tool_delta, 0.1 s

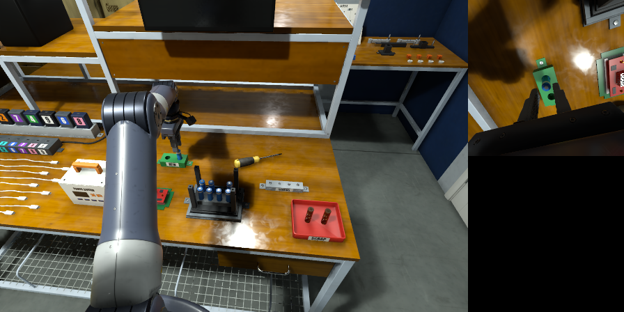R -231 619 723, -1 100 -2, -12 -2 -99, 28. Base. Camera 710, -2 68 73, 100 3 0

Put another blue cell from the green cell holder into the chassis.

R501500516500500500500 B500500500
